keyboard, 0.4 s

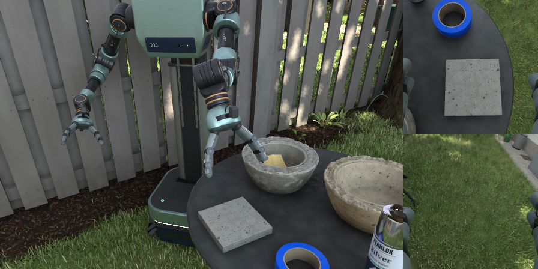R -523 573 1153, 24 37 -90, -89 -29 -36, 126, tips 0 -75 146, 12 74 147, -12 74 147. L 67 406 659, 24 83 -50, -93 5 -37, 126, tips 0 75 145, 12 -74 146, -12 -74 147. Camera 1330, -2 44 90, 100 4 0

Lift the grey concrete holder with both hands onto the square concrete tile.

R> a1 f36 L> f35
